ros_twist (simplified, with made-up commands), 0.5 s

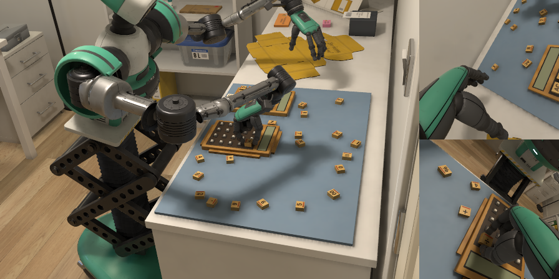R 466 -49 45, 4 0 -100, -100 1 -4, 11, tips 15 30 124, 15 66 125, 7 45 63, -10 43 56, -22 42 51. L 555 385 142, -2 0 -100, -83 56 1, 96, tips 15 12 123, 21 -106 124, 4 -106 125, -12 -107 122, -28 -104 102. Base. Camera 803 -1206 844, -31 78 -55, 95 31 -9

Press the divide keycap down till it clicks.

right_twist: {linear: {x: 0.018, y: 0.000, z: 0.035}, angular: {x: 0.00, y: -0.19, z: 0.02}}
right_gripper: {position: 0.015}
right_thumb: {thumb_x: 0.000, thumb_y: -0.003, thumb_z: 0.000}
right_index: {index_x: 0.000, index_y: -0.001, index_z: 0.000}
right_middle: {middle_x: 0.000, middle_y: 0.001, middle_z: 0.015}
right_ring: {ring_x: 0.000, ring_y: -0.005, ring_z: 0.015}
right_little: {little_x: 0.001, little_y: -0.004, little_z: 0.012}
left_twist: {linear: {x: 0.000, y: 0.000, z: 0.000}, angular: {x: 0.00, y: 0.00, z: 0.00}}
left_gripper: {position: 0.096}
left_thumb: {thumb_x: 0.000, thumb_y: 0.000, thumb_z: 0.000}
left_index: {index_x: 0.000, index_y: 0.000, index_z: 0.000}
left_middle: {middle_x: 0.000, middle_y: 0.000, middle_z: 0.000}
left_ring: {ring_x: 0.000, ring_y: 0.000, ring_z: 0.000}
left_little: {little_x: 0.000, little_y: 0.000, little_z: 0.000}
cmd_vel: {linear: {x: 0.000, y: 0.000}, angular: {z: 0.000}}
